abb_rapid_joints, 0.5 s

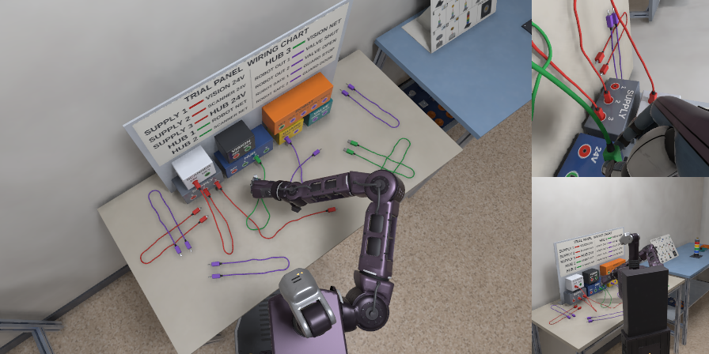R joints 109 21 -127 111 10 -20 38, 511 85 134, 73 17 -67, -23 97 -1, 3, tips 13 28 104, 13 49 105, 6 37 53, -9 36 47, -19 35 43. Torso joints 657. Base. Camera 41 86 1322, 38 -3 -92, -9 -100 -1
MoveAbsJ [108.5,20.6,-127.1,111.2,10.1,-20.4,38.3], vmax, fine, tool0;
g_MoveTo 3.2;
Set_thumb [12.7,27.6,104.2];
Set_index [13.2,49.3,105.1];
Set_middle [5.8,37.3,53.1];
Set_ring [-8.7,36.3,47.0];
Set_little [-18.6,34.6,43.2];
Set_torso [657.1];
Set_base [0.0,0.0,0.0];

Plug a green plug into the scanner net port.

MoveAbsJ [112.5,7.2,-125.1,97.0,11.9,2.6,35.9], vmax, fine, tool0;
g_MoveTo 0.0;
Set_thumb [14.2,38.5,100.9];
Set_index [15.1,38.3,101.2];
Set_middle [5.8,37.3,53.0];
Set_ring [-8.8,36.4,46.6];
Set_little [-17.7,34.0,43.7];
Set_base [-0.1,0.0,0.0];
